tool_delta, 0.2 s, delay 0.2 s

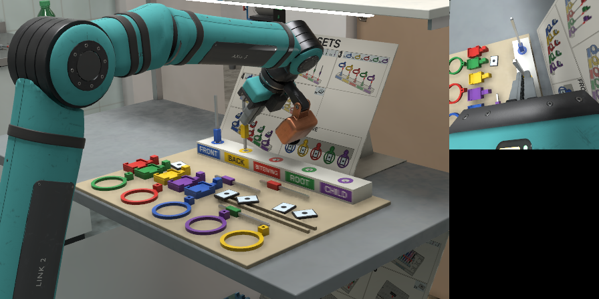R 31 430 1552, -43 75 49, 75 0 66, 4. Camera 545, -1 31 95, 100 4 0

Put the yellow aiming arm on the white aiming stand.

R482500519500500500496
